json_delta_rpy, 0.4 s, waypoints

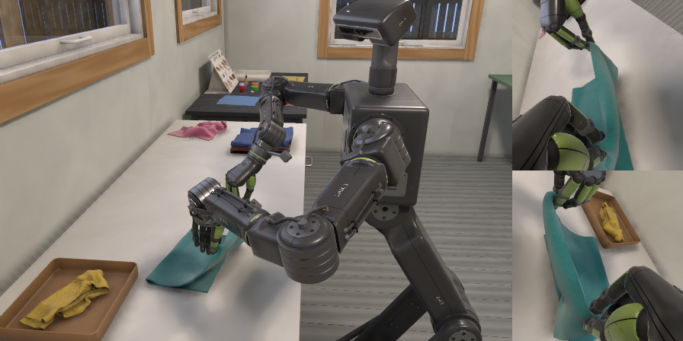R 379 -33 942, 4 -4 -100, 79 62 1, 0, tips 18 42 125, 22 55 127, 3 46 125, -13 47 122, -28 49 109. L 413 190 928, 8 1 -100, -14 99 -1, 0, tips 13 -48 122, 22 -51 126, 3 -45 125, -13 -47 122, -28 -49 109. Base. Camera 188 1138 1534, 12 -92 -38, -99 -12 0

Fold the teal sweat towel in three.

{"right": {"position": {"x": -30.3, "y": 3.0, "z": -31.9}, "rotation": {"roll": 0.0, "pitch": 2.9, "yaw": -3.2}, "thumb": {"thumb_x": 1.9, "thumb_y": 35.2, "thumb_z": -19.6}, "index": {"index_x": -3.1, "index_y": -24.8, "index_z": -11.4}, "middle": {"middle_x": 3.1, "middle_y": -9.3, "middle_z": -5.4}, "ring": {"ring_x": 0.0, "ring_y": 0.6, "ring_z": 0.0}, "little": {"little_x": -0.4, "little_y": 0.8, "little_z": 0.0}}, "left": {"position": {"x": -28.3, "y": 3.6, "z": -29.7}, "rotation": {"roll": 0.0, "pitch": 0.1, "yaw": -0.1}, "grip": 0.01, "thumb": {"thumb_x": 6.2, "thumb_y": -30.1, "thumb_z": -18.1}, "index": {"index_x": -3.3, "index_y": 21.9, "index_z": -10.6}, "middle": {"middle_x": 2.8, "middle_y": 8.0, "middle_z": -5.4}, "little": {"little_x": 0.1, "little_y": -0.5, "little_z": 0.5}}, "base": {"forward": -0.1, "left": 0.4, "turn_left": 0.0}}
